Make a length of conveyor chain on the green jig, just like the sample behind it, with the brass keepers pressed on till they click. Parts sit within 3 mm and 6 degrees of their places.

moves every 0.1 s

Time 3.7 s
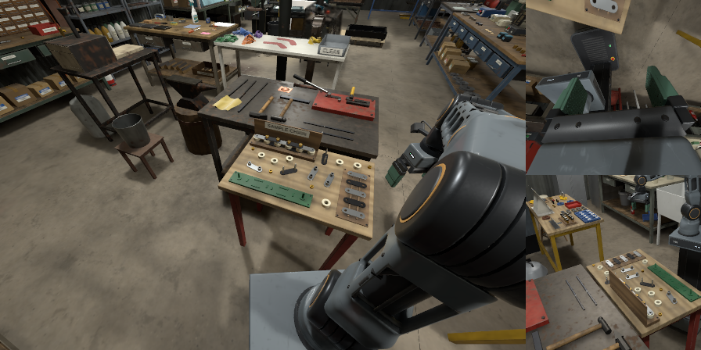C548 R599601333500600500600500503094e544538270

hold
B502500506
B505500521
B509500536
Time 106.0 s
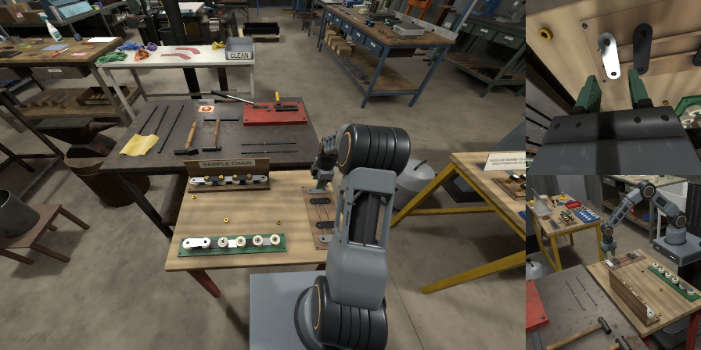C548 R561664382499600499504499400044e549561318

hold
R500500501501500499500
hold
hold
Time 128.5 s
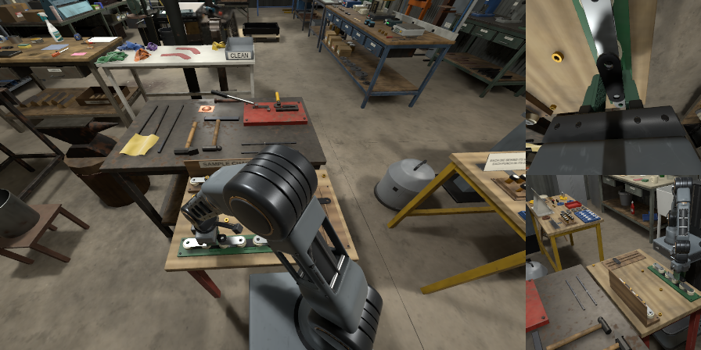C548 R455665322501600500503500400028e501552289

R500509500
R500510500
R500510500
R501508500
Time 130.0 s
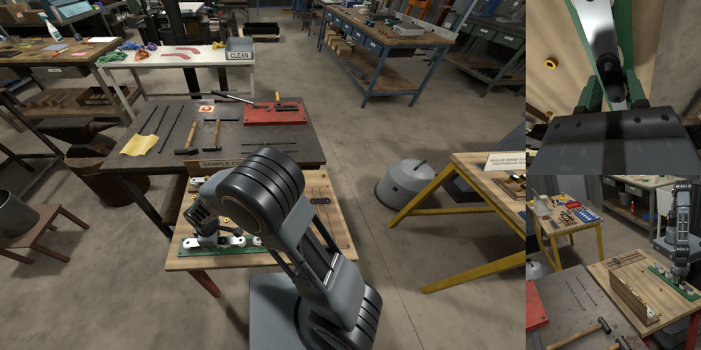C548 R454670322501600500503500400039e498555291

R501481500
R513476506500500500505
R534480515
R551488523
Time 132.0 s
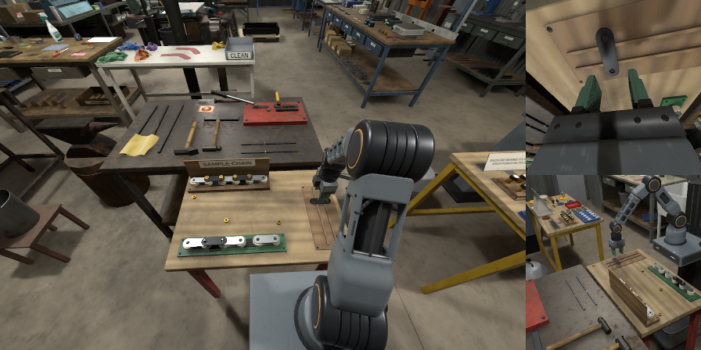C548 R561663368500600500504500400044e548553309

hold
R501502501500500500500
hold
hold
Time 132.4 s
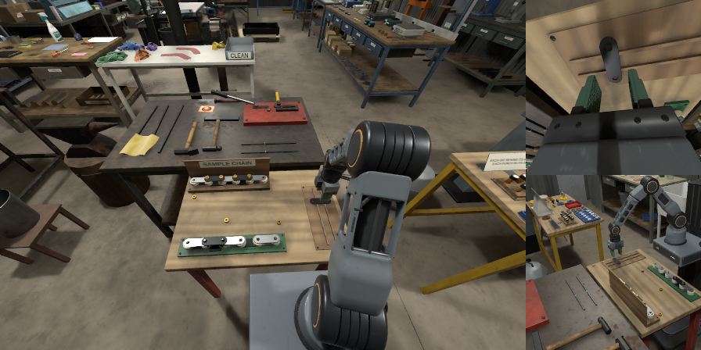C548 R562665368500600500504500400044e549555311

hold
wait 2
R500507500
R501515501
R501523501
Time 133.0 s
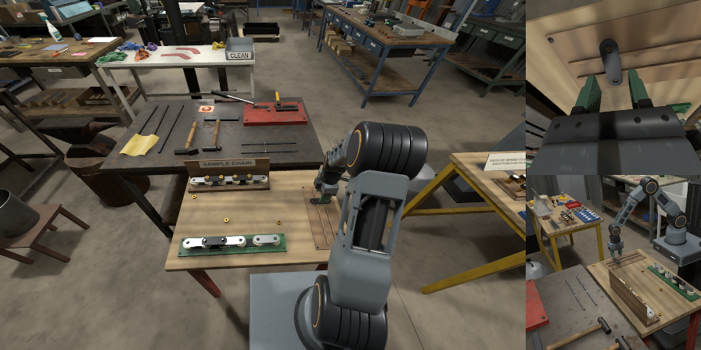C548 R563668369500600500504500400044e549556313

R501526501
R500521500
R500512500
R500505499
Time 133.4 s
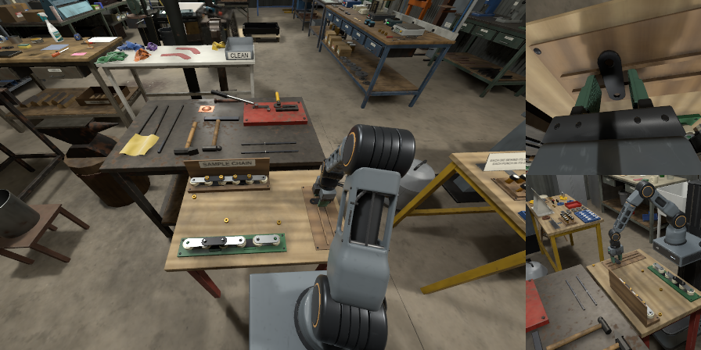C548 R563677369500600500504500400044e551561317

hold
R500500500
R500500500500500500473
hold
hold
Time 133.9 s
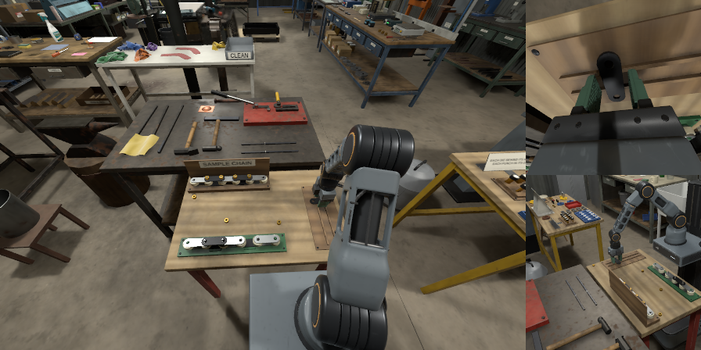C548 R563677369500600500504500400040e551561317

hold
hold
hold
hold
hold
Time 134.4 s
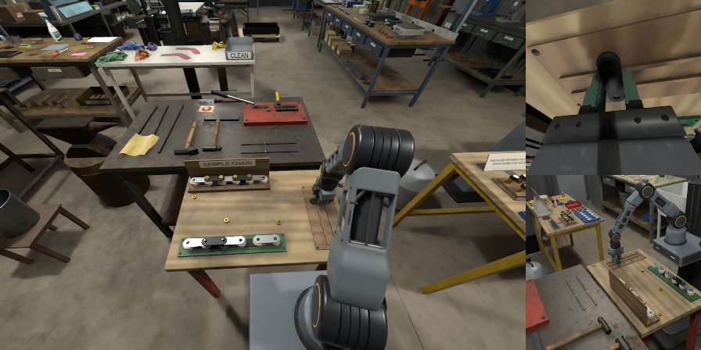C548 R563677369500600500504500400028e551561317

R500489500
R499476500
R496461498
R490454494
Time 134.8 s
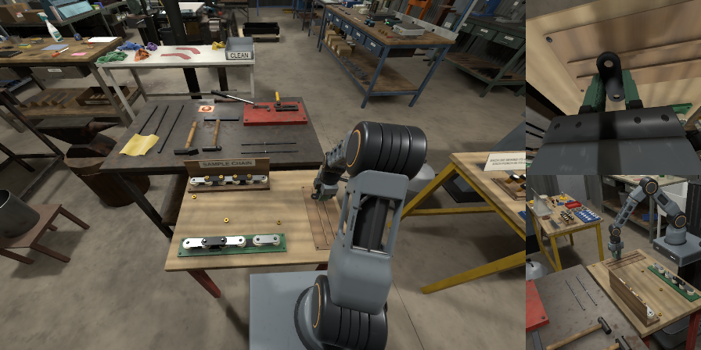C548 R561665368500600500504500400028e549556312

R474465483
R457484472
R449496467
R448499466
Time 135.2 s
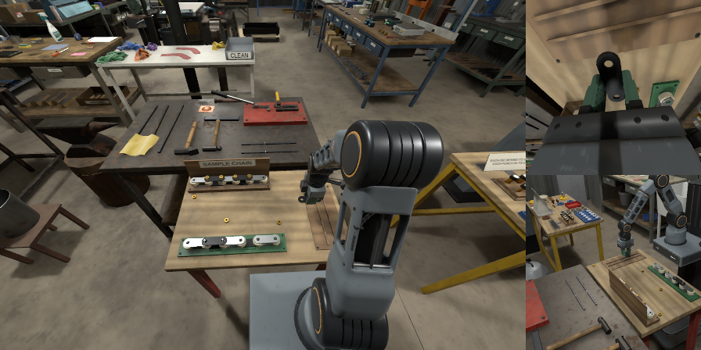C548 R543658357501600500504500400028e541547300

R448500466
R448501466
R447501466
R447500466
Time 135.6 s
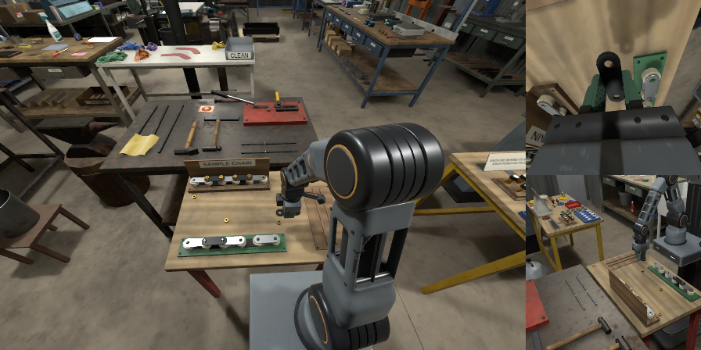C548 R520658342501600500504500400028e532543291

R448500466
R448500466
R448500467
R451502469
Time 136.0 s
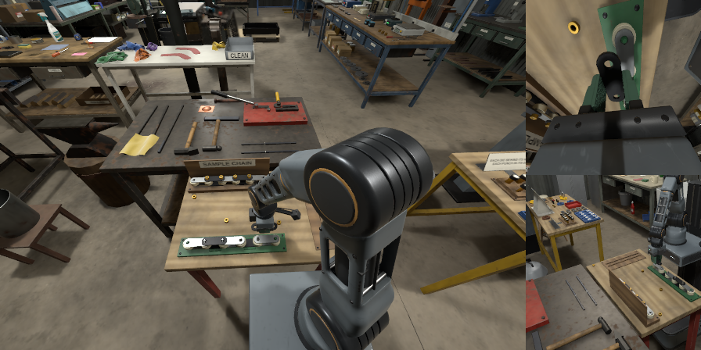C548 R497658328500600500504500400028e525541284

R465508478
R480513488
R492510495
hold
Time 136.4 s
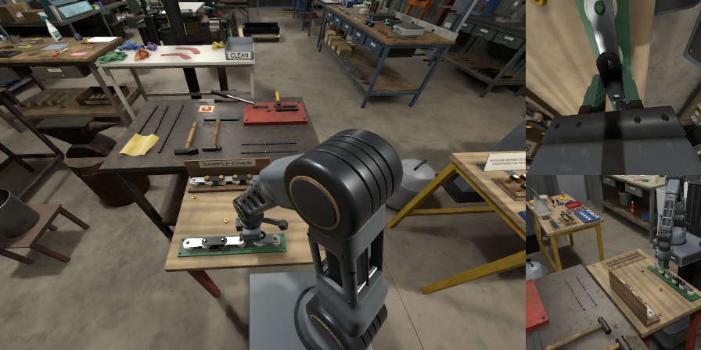C548 R489662323500600500504500400028e520543285

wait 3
R500500500
hold
hold
R493503500
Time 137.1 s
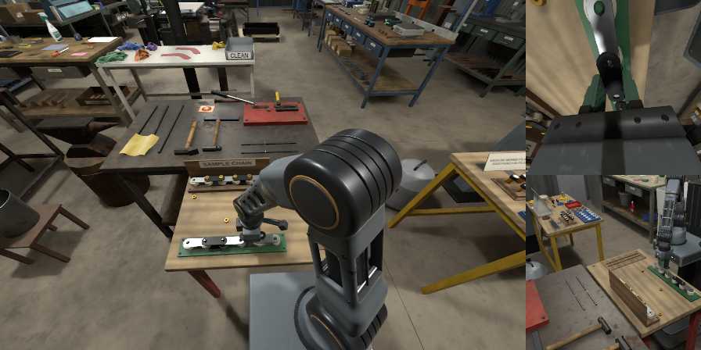C548 R489662323500600500504500400028e520543285

R488507500
R491509500
R497509500
R500509500
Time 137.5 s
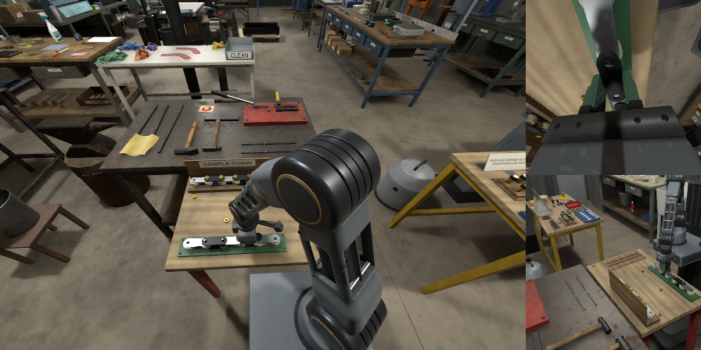C548 R486666323500600500504500400028e516545288

R500510500
R500509500
R500508500
hold
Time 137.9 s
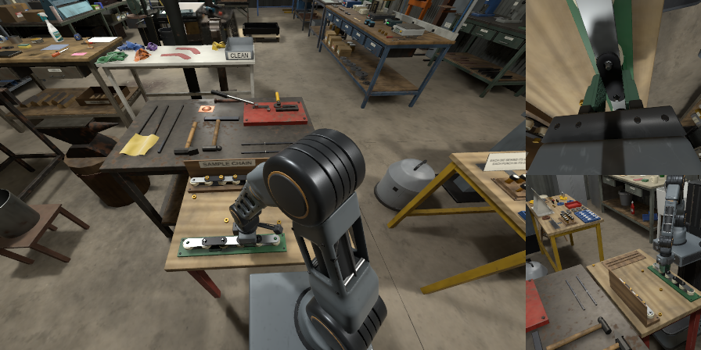C548 R486670323500600500504500400028e513547291

R500501500
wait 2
R500501500500501500514
R500501500500501500511
R500501500500500500500
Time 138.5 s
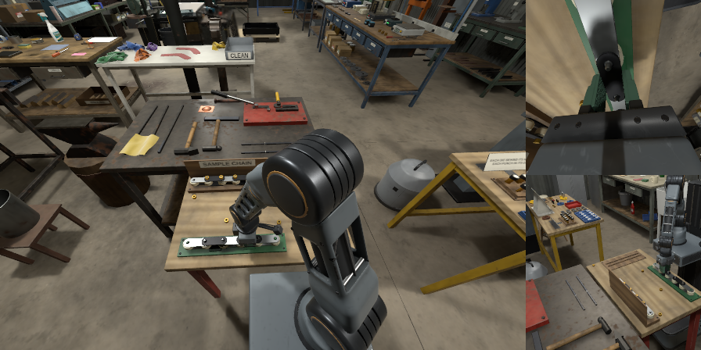C548 R486670323500600500503500400028e513547291

hold
hold
hold
R501494500
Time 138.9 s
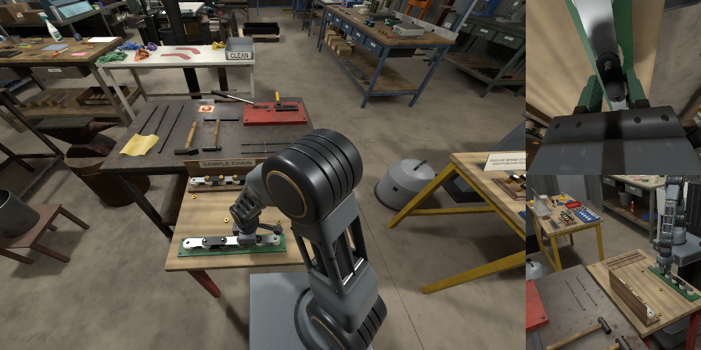C548 R486670323500600500503500400039e513547291

R501484500
R509478508500496500493
R523480523500488500500
R535486536500482500500
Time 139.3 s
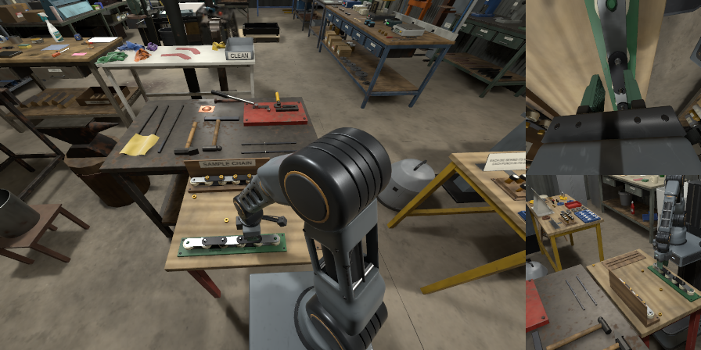C548 R491662328500600500511500401032e520543288

R542494541500478500500
R544499542500477500500
R544501543500477499500
R545501544500477499500
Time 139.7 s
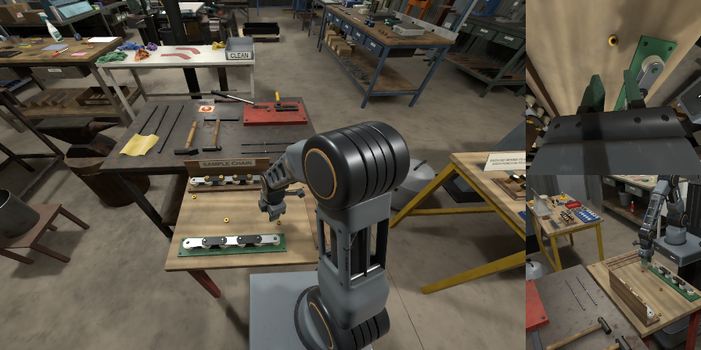C548 R510661345499600499543500410032e527545295

R545500544500477500500
R545500544501477500500
R545501544501477499500
R545501544501477499500
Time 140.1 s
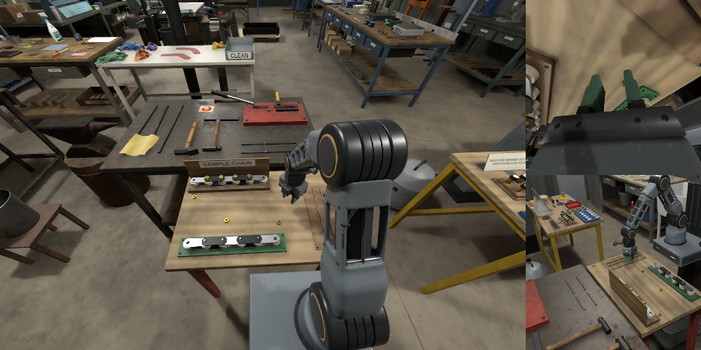C548 R529661364499600500571500430032e534550305

R544501544500477500500
R544501543500477500500
R545501544501477499500
R545501545501477499500
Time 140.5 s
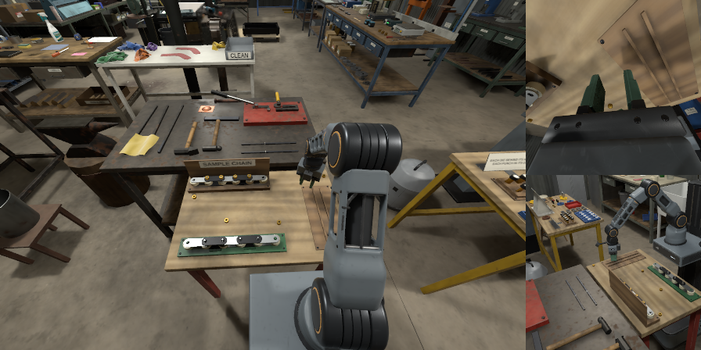C548 R549661383500600500591500458032e543559316

R545501545500477500500
R545501544500477500500
R545501544501477500500
R536505536501481499500
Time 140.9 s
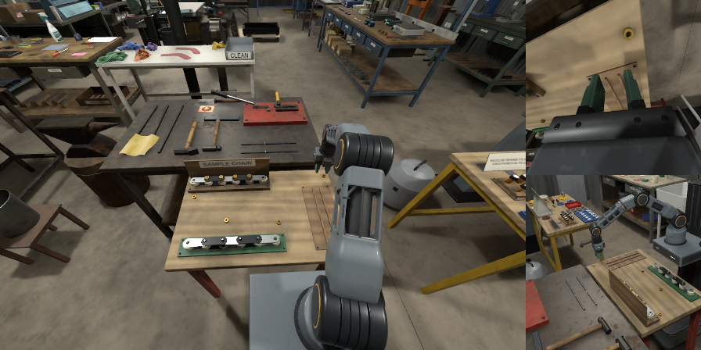C548 R569660401499600500600501491032e552573327

R523513523501488499500
R510514511501494500500
R503508504
hold
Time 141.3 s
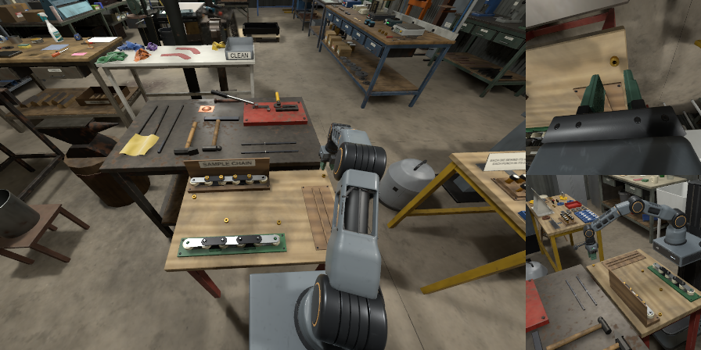C548 R576665407500600500600500503032e556583331

hold
hold
hold
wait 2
R501508501
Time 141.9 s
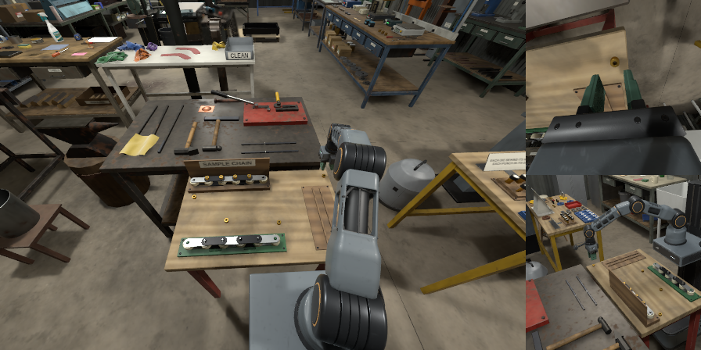C548 R575665408500600501600500503032e556583331

R501518501
R501529500
R501533500
R501527500
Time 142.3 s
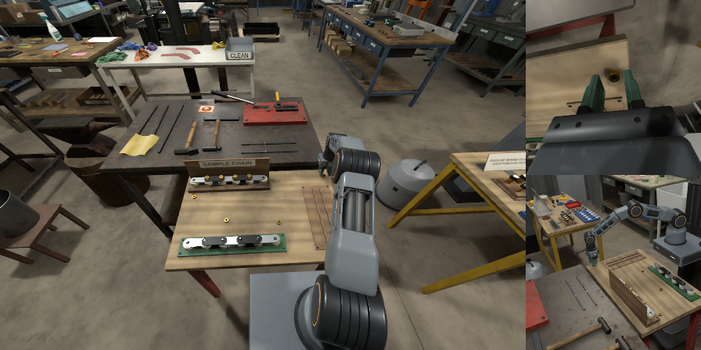C548 R576677408500600500600500503032e557589334

R500516500
R500506499
R500502500
hold
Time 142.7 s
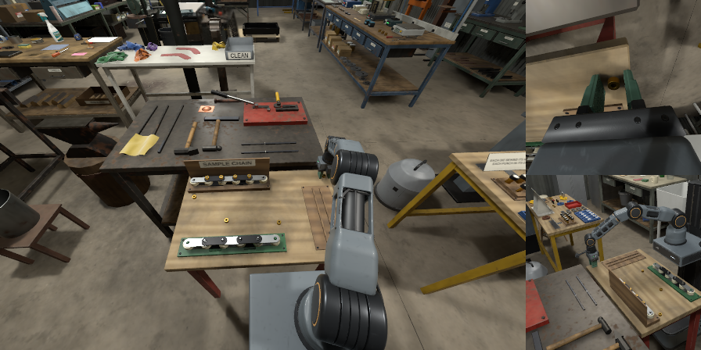C548 R576680408500600500600500503032e557591335

R500500500500500500475
hold
hold
hold
